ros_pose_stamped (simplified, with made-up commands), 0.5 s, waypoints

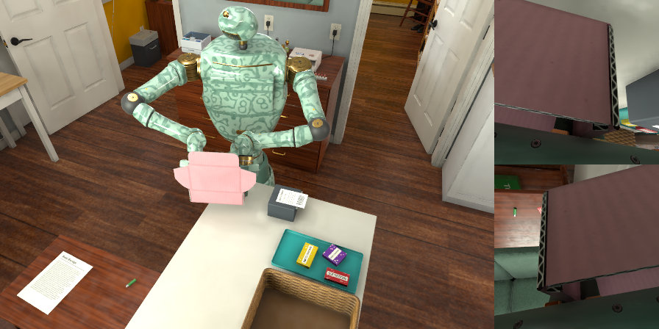R 504 -167 77, 61 0 -79, -1 100 -1, 9. L 504 42 76, 62 1 -78, -1 100 0, 9. Base. Camera 1479 159 1088, -75 -8 -66, -10 100 -1
right_pose: {position: {x: 0.5038, y: -0.1675, z: 0.0767}, orientation: {x: -0.005, y: 0.946, z: -0.002, w: 0.325}}
right_gripper: {position: 0.0093}
left_pose: {position: {x: 0.5044, y: 0.0424, z: 0.0756}, orientation: {x: -0.006, y: 0.944, z: 0.002, w: 0.330}}
left_gripper: {position: 0.0093}
base: {forward: 0.0000, left: 0.0000, turn_left: 0.000}

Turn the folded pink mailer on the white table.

right_pose: {position: {x: 0.5041, y: -0.1674, z: 0.0762}, orientation: {x: -0.005, y: 0.947, z: -0.002, w: 0.322}}
right_gripper: {position: 0.0081}
left_pose: {position: {x: 0.5051, y: 0.0419, z: 0.0753}, orientation: {x: -0.009, y: 0.943, z: 0.002, w: 0.332}}
left_gripper: {position: 0.0082}
base: {forward: 0.0402, left: 0.1283, turn_left: -0.220}
